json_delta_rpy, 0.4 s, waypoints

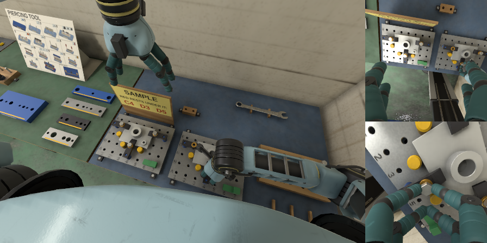R 237 -86 81, 1 -1 -100, 80 -60 1, 10, tips 19 -12 130, 19 14 130, -19 6 128, -19 -4 128. L 362 143 396, 0 0 -100, 0 -100 0, 112, tips 19 66 131, 19 -66 131, -19 -66 131, -19 66 131. Base. Camera 117 10 653, 48 7 -87, 15 -99 0

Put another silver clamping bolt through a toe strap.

{"right": {"position": {"x": -6.2, "y": 16.7, "z": 0.8}, "rotation": {"roll": 0.1, "pitch": 0.5, "yaw": -58.7}, "grip": 0.00, "thumb": {"thumb_x": 0.1, "thumb_y": 18.3, "thumb_z": -8.9}, "index": {"index_x": 2.0, "index_y": -31.9, "index_z": -18.9}, "middle": {"middle_x": 0.0, "middle_y": -22.0, "middle_z": -14.0}, "ring": {"ring_x": 0.0, "ring_y": 21.9, "ring_z": -14.9}}, "left": {"position": {"x": 0.5, "y": -0.6, "z": 0.1}, "rotation": {"roll": 0.0, "pitch": -0.1, "yaw": 0.0}}, "base": {"forward": 0.1, "left": 0.2, "turn_left": 0.0}}
